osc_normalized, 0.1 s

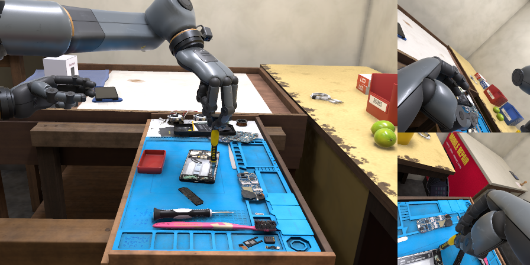R 752 -165 128, 0 -9 -100, 33 -94 8, 4, tips 17 35 123, 24 55 125, 6 56 124, -14 43 56. L 540 26 149, 89 -45 -6, -46 -89 -5, 42, tips 17 -17 124, 26 -76 124, 6 -75 124, -13 -41 66. Camera 451 -746 353, 39 85 -36, 91 -40 3

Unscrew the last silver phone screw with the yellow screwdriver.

[0.000, 0.000, -0.004, 0.000, 0.000, 0.000, 1.00, 0.000, 0.000, 0.000, 0.000, 0.000, 0.000, 0.000, 0.000, 0.000, 0.000, 0.000, 0.000, 0.000, 0.000, 0.000, 0.000, 0.000, 0.000, 0.13, 0.000, 0.000, 0.000, 0.000, 0.000, 0.000, 0.000, 0.000, 0.000, 0.000, 0.000, 0.000]
